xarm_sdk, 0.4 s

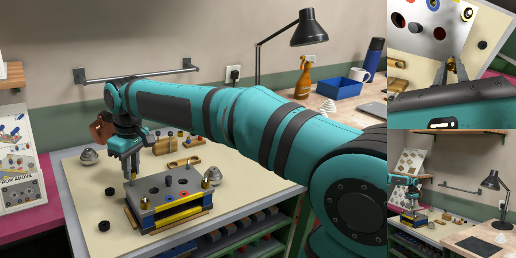R 547 -73 127, 0 0 -100, -17 99 0, 21. Camera 8 333 601, 56 -69 -45, -77 -64 4
arm.set_servo_cartesian([547.2, -73.3, 127.2, -179.9, -0.3, -170.2])
arm.set_gripper_position(164)

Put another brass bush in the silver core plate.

arm.set_servo_cartesian([547.4, -72.9, 115.5, -179.9, -0.3, -170.2])
arm.set_gripper_position(0)
